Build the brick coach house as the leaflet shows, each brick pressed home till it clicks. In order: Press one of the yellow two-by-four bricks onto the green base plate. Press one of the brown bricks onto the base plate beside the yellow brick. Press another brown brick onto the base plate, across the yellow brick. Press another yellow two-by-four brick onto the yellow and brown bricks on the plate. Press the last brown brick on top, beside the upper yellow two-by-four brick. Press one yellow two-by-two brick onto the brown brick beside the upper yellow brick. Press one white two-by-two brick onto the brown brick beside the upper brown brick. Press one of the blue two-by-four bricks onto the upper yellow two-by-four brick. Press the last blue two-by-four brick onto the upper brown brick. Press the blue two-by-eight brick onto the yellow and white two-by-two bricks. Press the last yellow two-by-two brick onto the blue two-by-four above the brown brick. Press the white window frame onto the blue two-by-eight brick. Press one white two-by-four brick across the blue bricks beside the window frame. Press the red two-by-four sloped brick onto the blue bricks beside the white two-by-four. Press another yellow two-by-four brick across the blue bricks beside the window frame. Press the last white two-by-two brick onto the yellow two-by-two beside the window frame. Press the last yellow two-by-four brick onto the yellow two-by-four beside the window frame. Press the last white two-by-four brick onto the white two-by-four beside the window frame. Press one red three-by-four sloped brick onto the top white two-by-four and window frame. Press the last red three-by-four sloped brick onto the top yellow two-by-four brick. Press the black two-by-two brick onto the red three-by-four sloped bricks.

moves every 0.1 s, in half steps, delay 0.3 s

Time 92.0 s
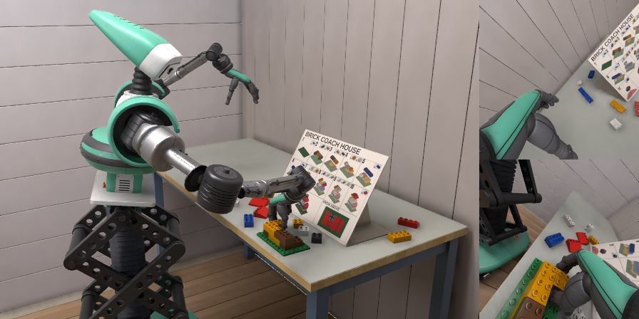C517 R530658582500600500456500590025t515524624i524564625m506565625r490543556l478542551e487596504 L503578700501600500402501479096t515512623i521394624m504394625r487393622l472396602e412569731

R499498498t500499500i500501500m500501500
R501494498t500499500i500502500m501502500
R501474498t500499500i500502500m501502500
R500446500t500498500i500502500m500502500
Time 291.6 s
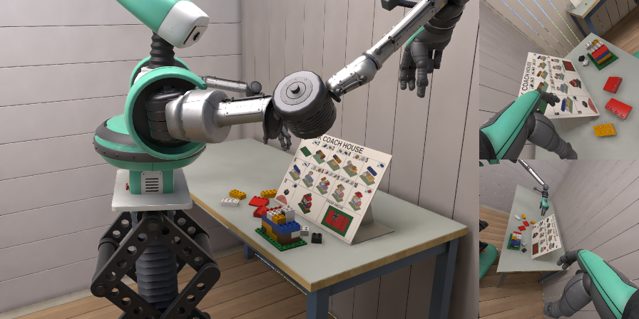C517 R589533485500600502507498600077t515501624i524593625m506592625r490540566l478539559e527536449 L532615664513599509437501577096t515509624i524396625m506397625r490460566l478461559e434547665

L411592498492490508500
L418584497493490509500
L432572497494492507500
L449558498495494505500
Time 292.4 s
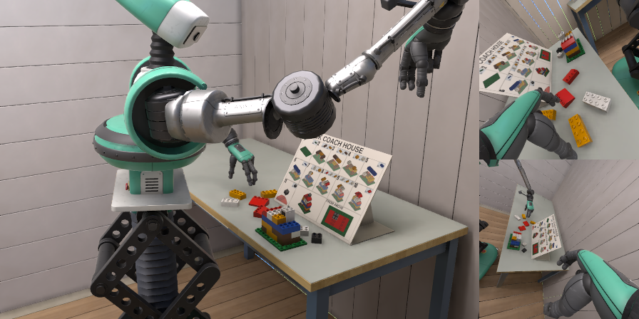C517 R589533485500600502507498600077t515501624i524593625m506592625r490540566l478539559e527536449 L499650663501600500427501569096t515509624i524397625m506397625r490460566l478461559e428542664

hold
L500498500
hold
hold
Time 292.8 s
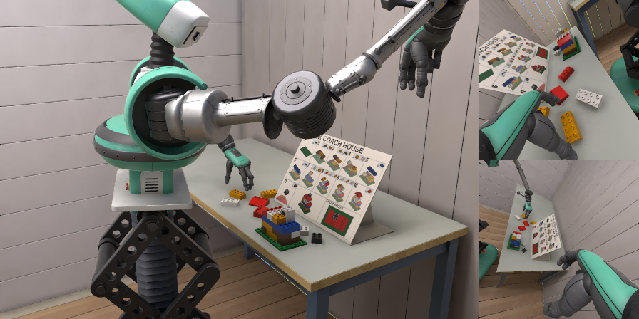C517 R589533485500600502507498600077t515501624i524593625m506592625r490540566l478539559e527536449 L497652663500600500427500568096t515509624i524397625m506397625r490460566l478461559e428543664

hold
L502516501501506498500t500494500i500507500m500506500
L501532502501512498500t500488500i500513500m500511500
L501542502t500488500i500512500m500512500
L499538502i500512500m500512500
L500528500t500495499i500513500m500512500
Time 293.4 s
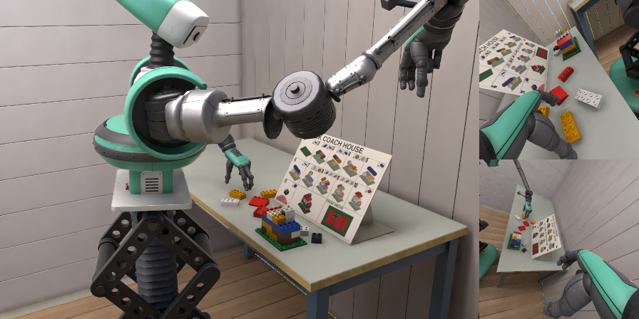C517 R589533485500600502507498600077t515501624i524593625m506592625r490540566l478539559e527536449 L497653663500600500428500569096t515509624i524398625m506398625r490460566l478461559e428544664

L500516500t500491500i500511500m500512500
Lt500488500i500505500m500505500
Lt500501500i500499500
Lt501485499i499508499m500507498r500500499
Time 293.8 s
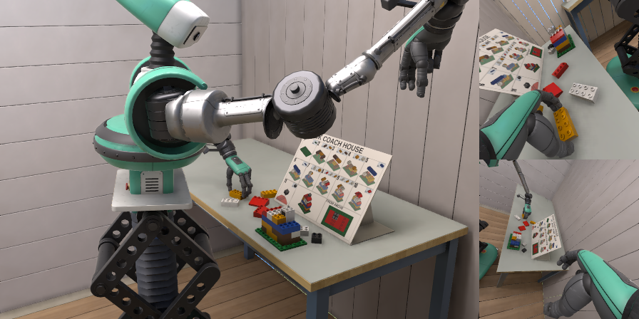C517 R589533485500600502507498600077t515501624i524593625m506592625r490540566l478539559e527536449 L497661664500600500431501572067t515496624i524416625m506414625r490460566l478461559e431550664

Lt502469496i499517498m499516496r500500497l501500498
Lt503456490i498523496m499521494
Lr500500497l501500497
Lt504455489i498524495m500521494r500500497
L500494500t504456489i498523495l500500498
L500482500t503459490i498522496m500520495r500500497l500500498
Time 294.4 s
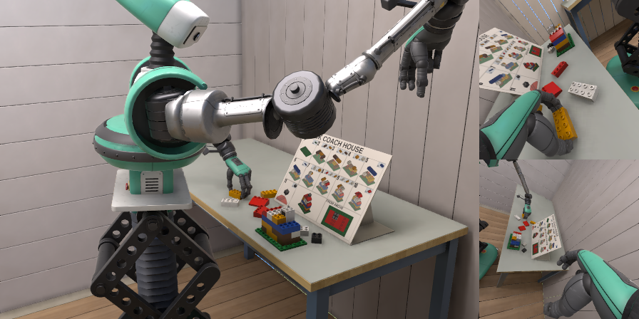C517 R589533485500600502507498600077t515501624i524593625m506592625r490540566l478539559e527536449 L497661664500600500431500572058t515492624i524420625m506419625r490460564l479460558e431550664

L502468492500506500500t503462492i498520497m499518496l500499498
L508456479500516500500t502467494i499518497m499516496r500499497l500499498
L516448459500530500500t502470496i499516498m499515497l500499498
L524446438500546500500t502473496i499515498m500514497r500499498l500499498
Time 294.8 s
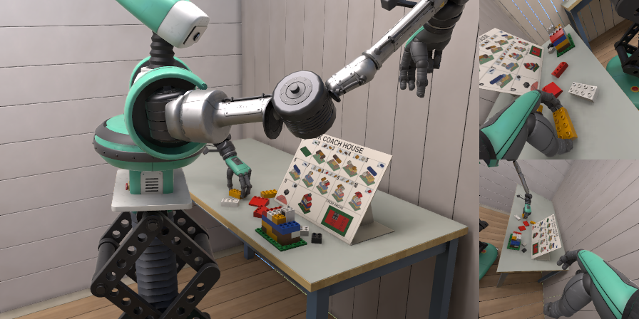C517 R589533485500600502507498600077t515501624i524593625m506592625r490540566l478539559e527536449 L497660664500600500431500572057t515492624i524420625m507419625r490460561l479460555e431549664

L529448419500558500500t502475497i499514498m500513497r500499498l500499498
L535448406499564502500t502476497m500512498
L537450400499564502500t502472496i498515498m499513497r499499499
L538452394499560502500t502468495i498517498m499515497r499499499
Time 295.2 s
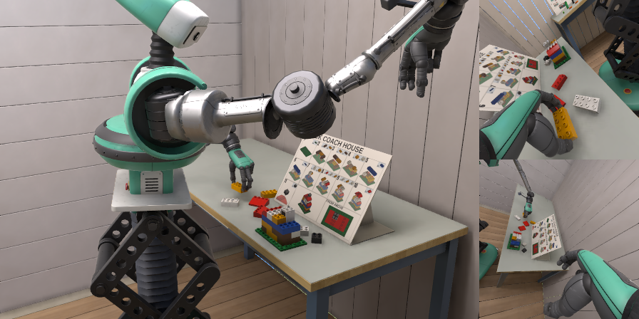C517 R589533485500600502507498600077t515501624i524593625m506592625r490540566l478539559e527536449 L500651657501600500446500584058t515492625i524420625m506419625r490459558l478459552e430546664

L539456391500556500500t502465494i498518497m499517496r499498499
L542456387500552500500i499519497
L543460383498550499500
L544460381498548501500e583560486
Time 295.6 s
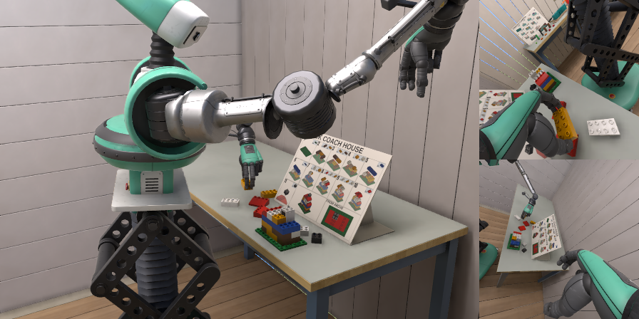C517 R589533485500600502507499600077t515501624i524593625m506592625r490540566l478539559e527536449 L507641637501600500486500599058t515492624i524420625m506419625r490458556l478458551e435551665

L542462381499546502500e596556477
L544464381500544500500e605552467
L544468380500544500500
L544472380498546499500t503466494i498518497m500516496
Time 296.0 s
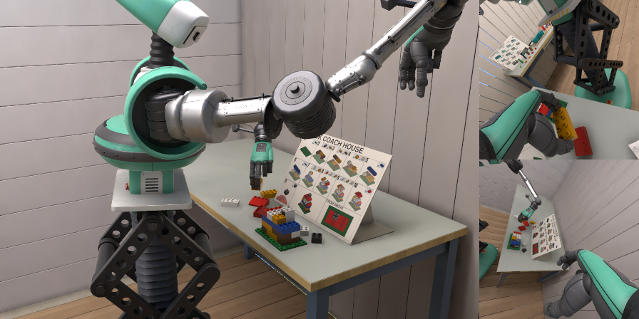C517 R589533485500600501507499600077t515501624i524593625m506592625r490540566l478539559e527536449 L515632614501600500521500598058t515492624i524420625m506420625r490457556l478458551e448563663

L546476380500548500500
L548486381500548500500
L549496385500550500500e615516402
L546512395500550500500
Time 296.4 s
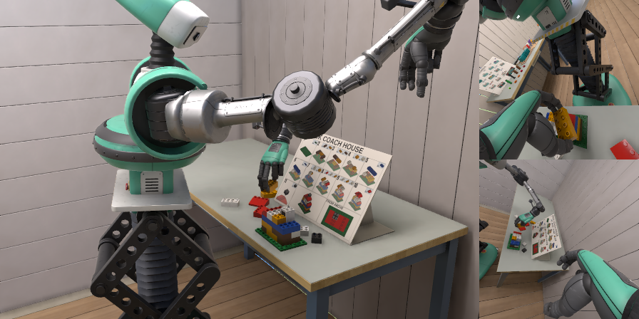C517 R589533485500600501507499600077t515501624i524593625m506592625r490540566l478539559e527536449 L524626590501600500550500586058t515492624i524420625m506420625r490457556l478458551e470573654

L542522410499544498500t502467494i498517497m499515496
L533528428499536498500
L524524451501526498500
L514520471500516500500
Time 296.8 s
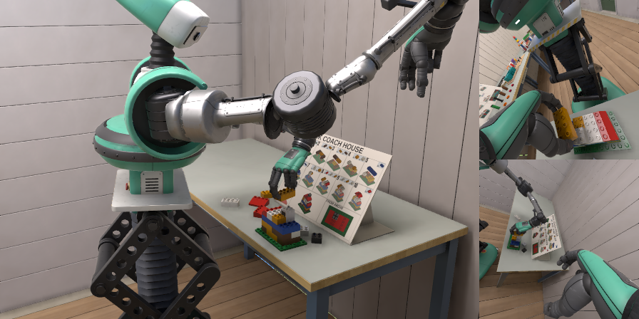C517 R589533485500600501507499600077t515501624i524593625m506592625r490540566l478539559e527536449 L534625568500600500577500564058t515492624i524420625m507420625r490457556l478458551e493577635

L506514487500508500500
L501508496t502468495i499517497m500515497
Lt502469495
hold
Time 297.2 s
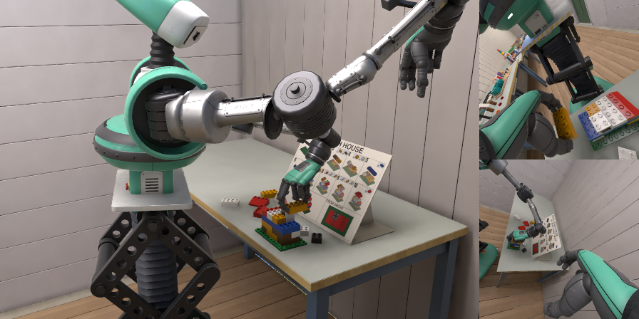C517 R589533485500600502507498600077t515501624i524593625m506592625r490540566l478539559e527536449 L539630556501600500588499548058t515492624i523420625m506419625r490457556l478458551e501578621

hold
hold
L500492500t501470496i499516498m500514497
L499484504
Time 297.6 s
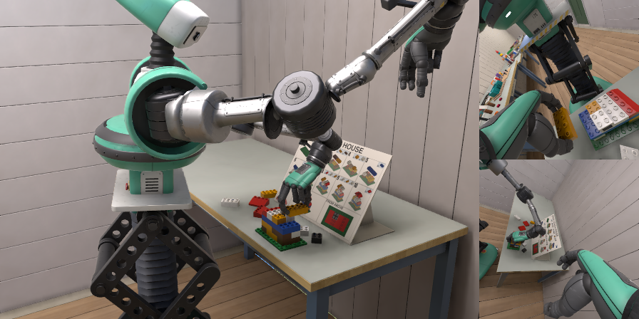C517 R589533485500600502507498600077t515501624i524593625m506592625r490540566l478539559e527536449 L539631556501600500588499547058t515492624i524420625m506420625r490457556l478458551e502579620

L491482516498502499500
L484488533498504499500
L480498540t503468495
L483506537500500500500t503467494i498517497m499515496
L489514524500498500500
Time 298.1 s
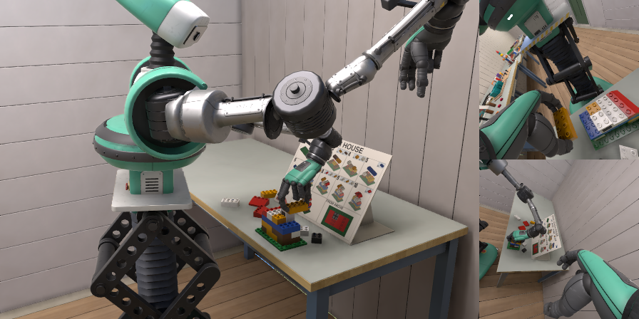C517 R589533485500600502507498600077t515501624i524593625m506592625r490540566l478539559e527536449 L539629557501600500589499547058t514493624i524420626m507420625r490457556l478458551e501578621

L495514511
hold
L501502498
hold
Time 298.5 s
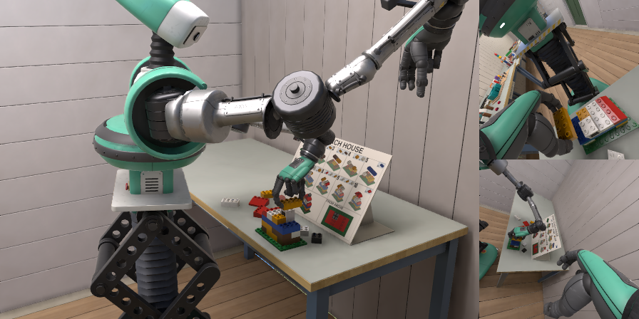C517 R589533485500600502507498600077t515501624i524593625m506592625r490540566l478539559e527536449 L536630564501600499589499546058t515492624i523420626m506420625r490457556l478458551e497579628

L500500500t502468495i499516497
Lt502469496m500514497
hold
Lt502470496i499515498m500513497
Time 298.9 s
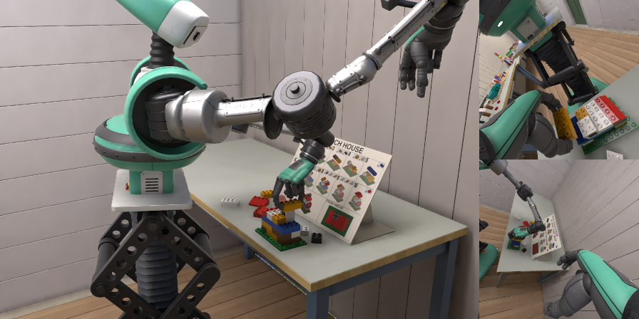C517 R589533485500600502507498600077t515501624i524593625m506592625r490540566l478539559e527536449 L536631564501600500589499546058t515492624i523420626m506420625r490457556l478458551e497579627

hold
Lt503468495i499516498m499514497
L500506500t503467494m499515496
L498516499502498501500e500498500
